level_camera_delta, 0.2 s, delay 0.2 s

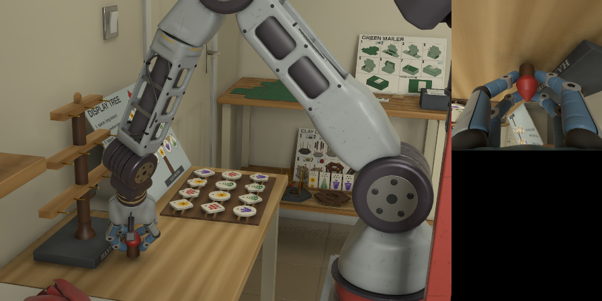R -186 575 1184, -7 86 50, -99 -1 -13, 22, tips 19 -18 146, 18 19 146, -18 10 144, -18 -11 144. Base. Camera 614, 1 30 95, 100 -2 0

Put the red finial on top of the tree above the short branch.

R505424504507500504485t500506498i500491497m500500500r500500500
